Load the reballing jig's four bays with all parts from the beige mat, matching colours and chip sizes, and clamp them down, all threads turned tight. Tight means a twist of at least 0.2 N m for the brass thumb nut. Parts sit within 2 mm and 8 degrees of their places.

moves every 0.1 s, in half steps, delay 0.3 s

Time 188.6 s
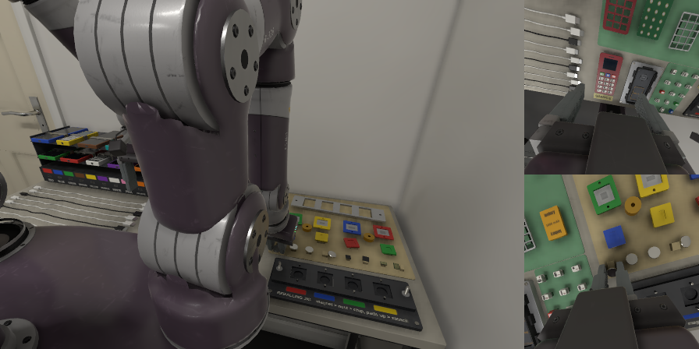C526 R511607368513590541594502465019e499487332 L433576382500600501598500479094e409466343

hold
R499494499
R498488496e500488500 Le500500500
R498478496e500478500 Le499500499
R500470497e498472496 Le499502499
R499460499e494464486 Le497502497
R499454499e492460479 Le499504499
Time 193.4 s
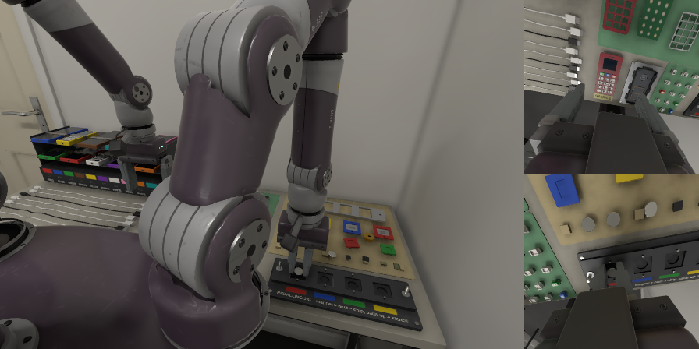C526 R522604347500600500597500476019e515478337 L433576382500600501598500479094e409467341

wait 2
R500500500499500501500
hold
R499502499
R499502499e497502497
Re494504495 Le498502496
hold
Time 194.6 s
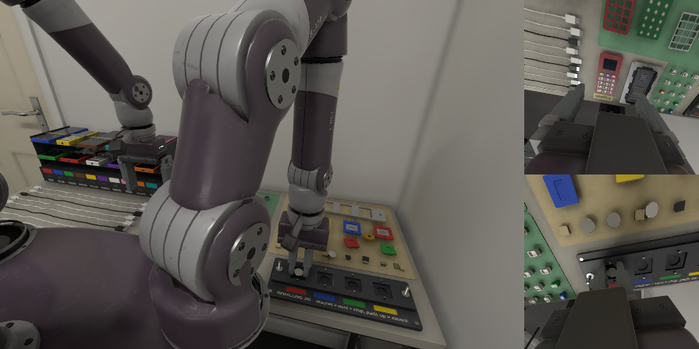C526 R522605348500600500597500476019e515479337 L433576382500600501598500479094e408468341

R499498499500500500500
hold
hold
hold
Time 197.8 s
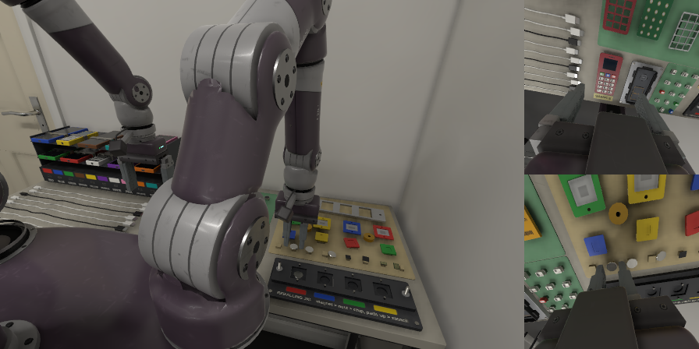C526 R521605368500600501597500476026e510482345 L433576382500600501598500479094e409468341

R499502499
hold
hold
R499498499500500500491
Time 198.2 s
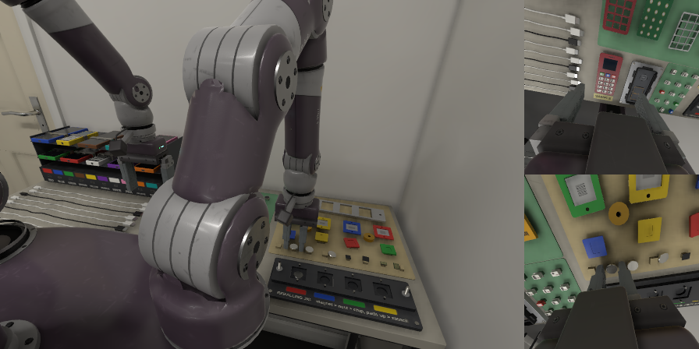C526 R522606368500600501597500476026e511483346 L434576382500600501598500479094e409468341

hold
hold
hold
hold
R500498497500500500497
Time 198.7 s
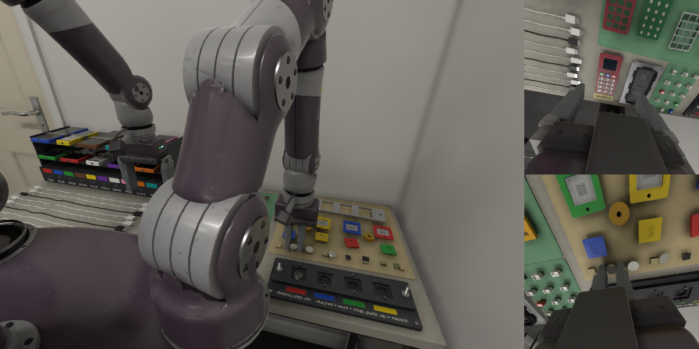C526 R521607368500600501597500476019e511484346 L433576382500600501598500479094e409468341

hold
R499498499
hold
R499496499
R500488497
R500478494
R508468480
R520464461
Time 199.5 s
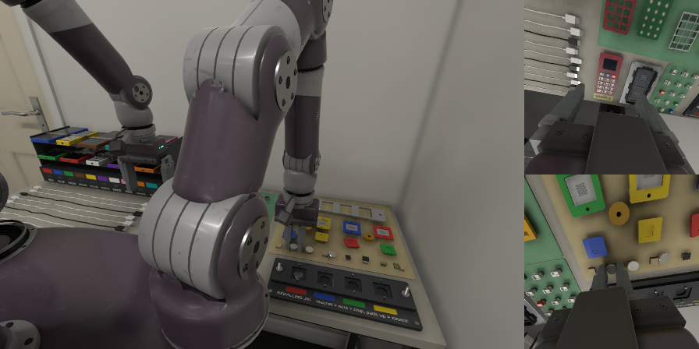C526 R522606368500600501597500476019e511483346 L433576382500600501598500479094e409468341

R531474438
R539486424
R543496420
R540502422
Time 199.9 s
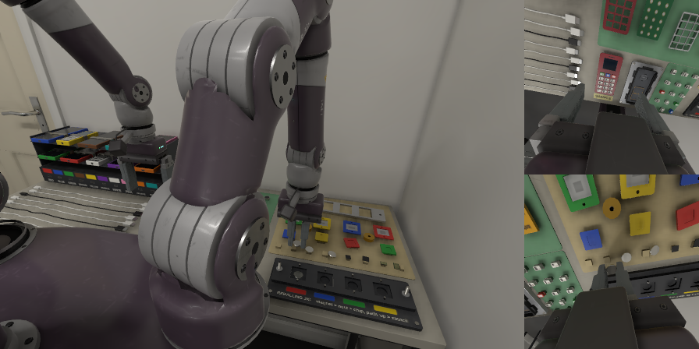C526 R524601364500600501597500476019e511479340 L433576382500600501598500479094e409468341

R531512438
R520520458
R509520479
R504516493
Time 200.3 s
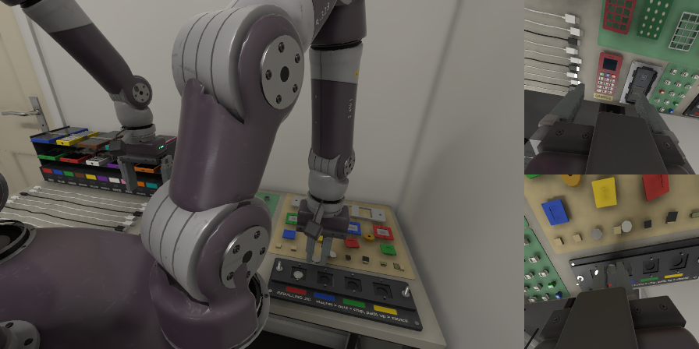C526 R532599348500600501597500476019e517476331 L434576382500600501598500479094e409468341

R500510497
hold
hold
hold
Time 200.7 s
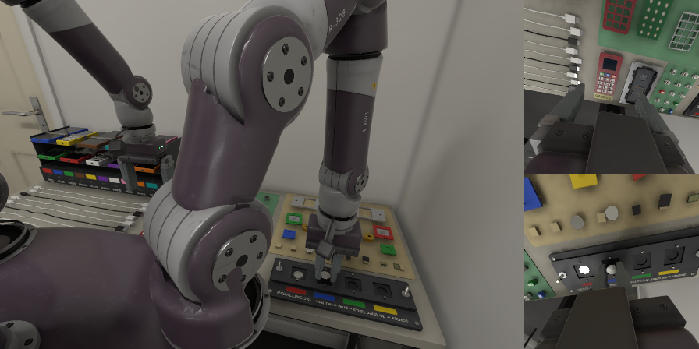C526 R535604343500600501597500476019e522479330 L434576382500600501598500479094e409468341

hold
hold
hold
hold
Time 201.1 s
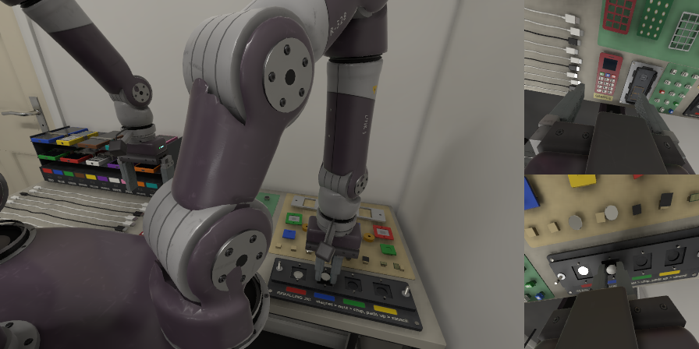C526 R535604342500600501597500476019e522479330 L434576382500600501598500479094e409468341

R499500499
R499502499
R499502499
R499502499
hold
R499500499
hold
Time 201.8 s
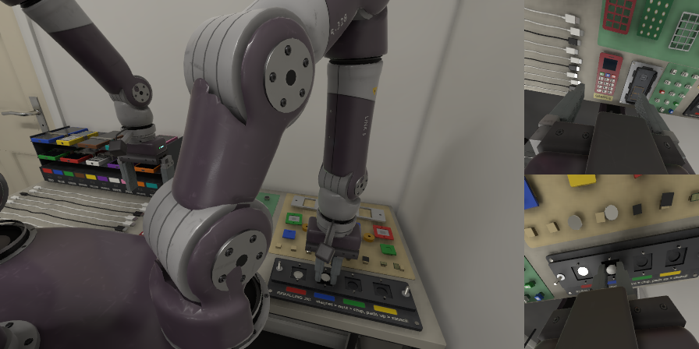C526 R535605342500600501597500476019e523480331 L434576382500600501598500479094e409468341

hold
hold
R500498500500498497500
R499498501
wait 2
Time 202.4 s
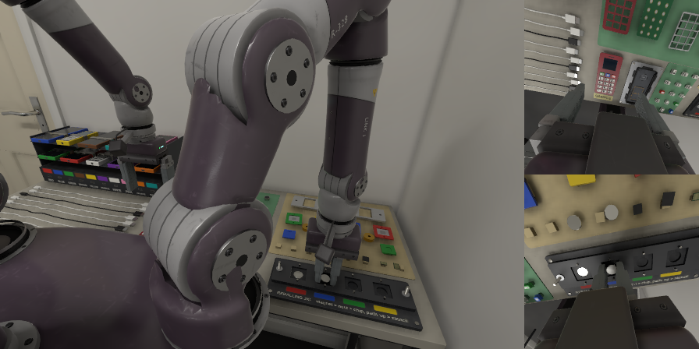C526 R535605342500600501597500476019e523480331 L434576382500600501598500479094e409468341

hold
hold
R500500497
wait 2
R499498499500502500500
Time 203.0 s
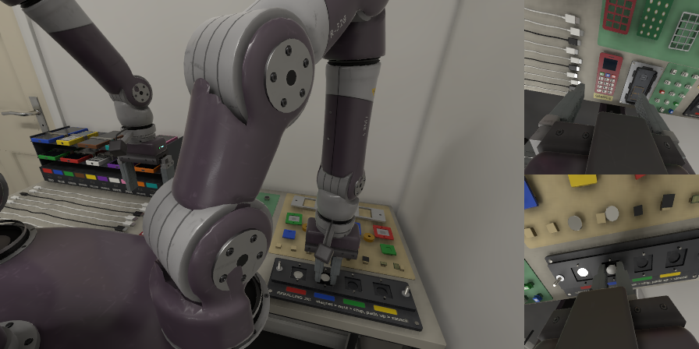C526 R535605343502600501597499477019e522480331 L434576382500600501598500479094e409468341

hold
R499498499500500500504
hold
hold
hold
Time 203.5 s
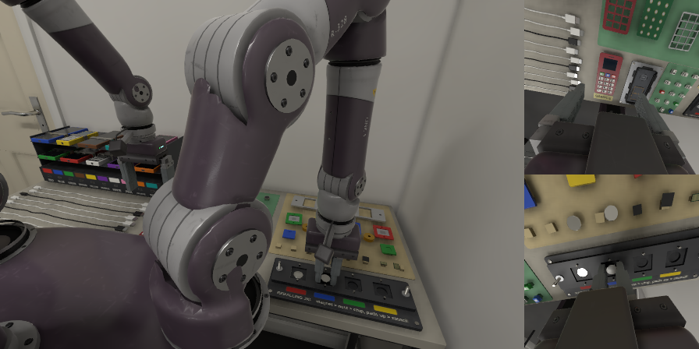C526 R536605342501600500597499476019e523480331 L434576382500600501598500479094e409468341

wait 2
R499490499
R497480500
R495474511
R492472526500500500503
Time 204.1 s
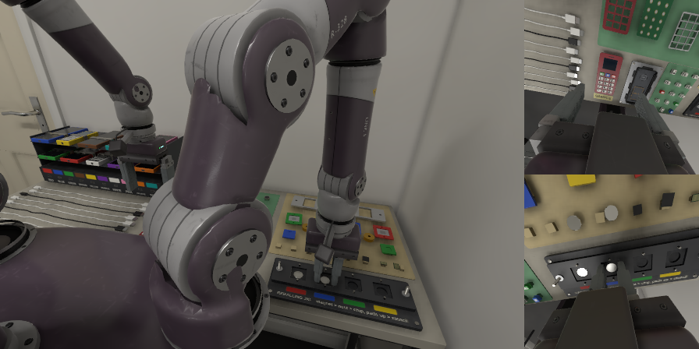C526 R536605342501600500597499476023e523480331 L434576382500600501598500479094e409468341

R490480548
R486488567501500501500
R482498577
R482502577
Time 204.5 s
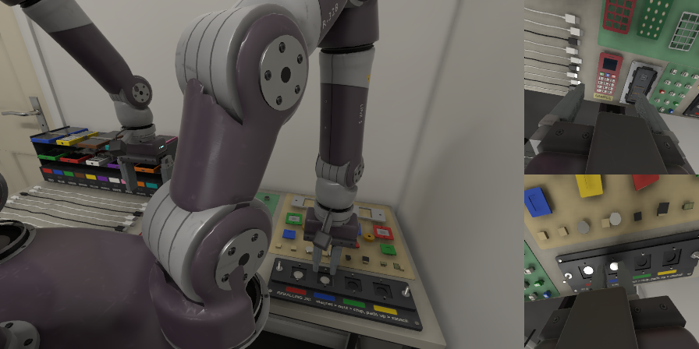C526 R535600346502600501597499476026e519477330 L434576382500600501598500479094e409468341

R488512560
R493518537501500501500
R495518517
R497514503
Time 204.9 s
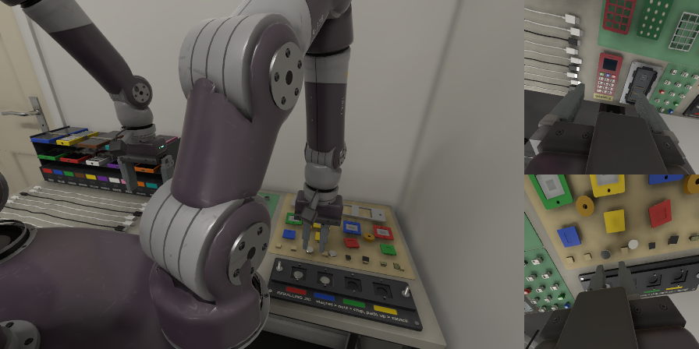C526 R531600362501600500597499476026e515479337 L434576382500600501598500479094e409468341

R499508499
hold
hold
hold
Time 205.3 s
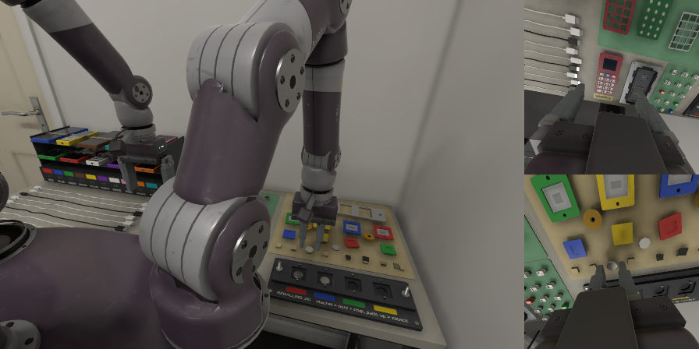C526 R531604365500600501597500476026e516482342 L434576382500600501598500479094e409468341

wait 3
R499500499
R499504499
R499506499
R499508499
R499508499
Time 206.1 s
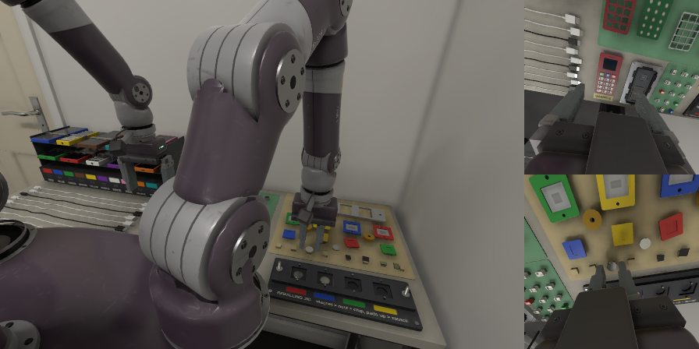C526 R531604366500600501597500476026e516482342 L433576382500600501598500479094e409468341

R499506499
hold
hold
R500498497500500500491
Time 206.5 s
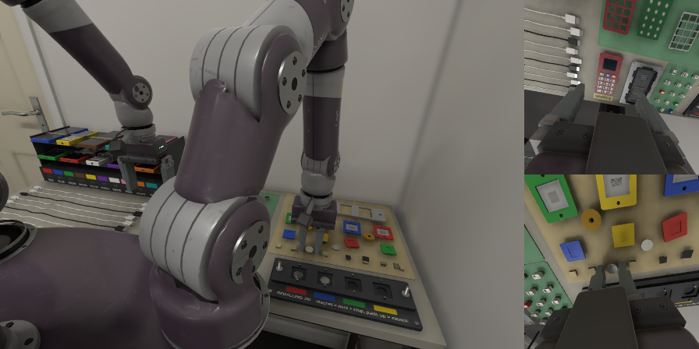C526 R531606366500600501597500476026e517484344 L434576382500600501598500479094e409468341

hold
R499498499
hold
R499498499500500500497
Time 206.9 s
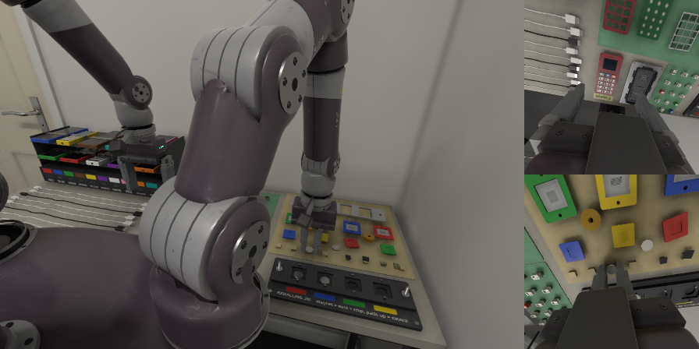C526 R531607365500600501597500476019e517484344 L434576382500600501598500479094e409468341

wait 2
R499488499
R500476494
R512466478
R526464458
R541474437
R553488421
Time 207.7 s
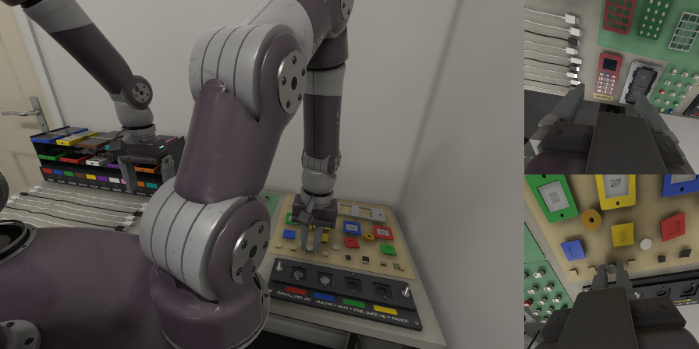C526 R531604365500600501597500476019e516483342 L434576382500600501598500479094e409468341

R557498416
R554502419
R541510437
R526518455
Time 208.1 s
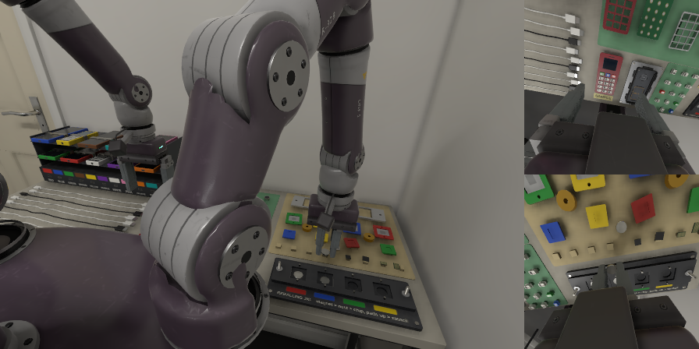C526 R539599353500600501597500476019e520478332 L433576382500600501598500479094e409468341

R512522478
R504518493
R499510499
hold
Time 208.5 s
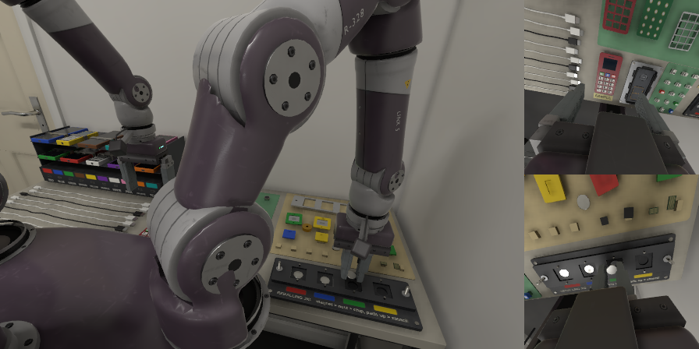C526 R548601340500600501597500476019e527479325 L434576382500600501598500479094e409468341

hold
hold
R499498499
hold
